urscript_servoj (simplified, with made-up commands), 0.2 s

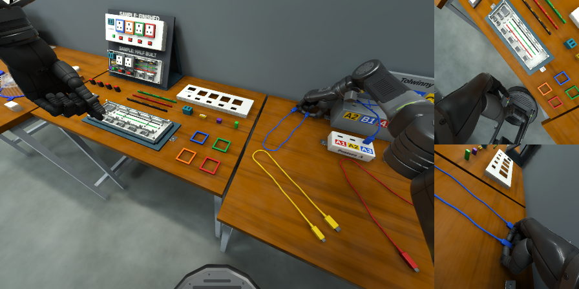R joints 102 31 -95 18 129 -71 -70, 717 -366 -4, 0 0 -100, 63 77 0, 3, tips 17 33 106, 18 59 107, 7 43 74, -10 40 66, -21 39 60. L joints 146 54 -111 94 122 -100 104, 469 250 212, -30 -64 -71, -30 -64 71, 10, tips 15 -29 124, 15 -64 125, 6 -44 75, -10 -40 66, -22 -39 60. Torso joints 137. Base. Head 0 36. Camera 200 0 424, 65 0 -76, 0 -100 0
right: servoj([1.7764, 0.5329, -1.6505, 0.3187, 2.2527, -1.2446, -1.2217])
right: rq_move(247)
right: set_thumb([0.017, 0.033, 0.106])
right: set_index([0.018, 0.059, 0.107])
right: set_middle([0.007, 0.043, 0.074])
right: set_ring([-0.010, 0.040, 0.066])
right: set_little([-0.021, 0.039, 0.060])
left: servoj([2.5441, 0.9498, -1.9367, 1.6406, 2.1340, -1.7520, 1.8189])
left: rq_move(230)
left: set_thumb([0.015, -0.029, 0.124])
left: set_index([0.015, -0.064, 0.125])
left: set_middle([0.006, -0.044, 0.075])
left: set_ring([-0.010, -0.040, 0.066])
left: set_little([-0.022, -0.039, 0.060])
set_torso([0.137])
set_base([0.000, 0.000, 0.0000])
set_head([-0.0002, 0.6269])

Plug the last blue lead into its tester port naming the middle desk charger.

right: servoj([1.7758, 0.5334, -1.6511, 0.3194, 2.2518, -1.2440, -1.2223])
right: rq_move(255)
right: set_thumb([0.019, 0.041, 0.101])
right: set_index([0.020, 0.052, 0.103])
right: set_middle([0.007, 0.043, 0.071])
right: set_ring([-0.010, 0.040, 0.063])
right: set_little([-0.021, 0.039, 0.058])
left: rq_move(229)
left: set_middle([0.006, -0.044, 0.074])
left: set_little([-0.021, -0.039, 0.060])
set_base([0.000, 0.000, 0.0001])
set_head([-0.0030, 0.6266])
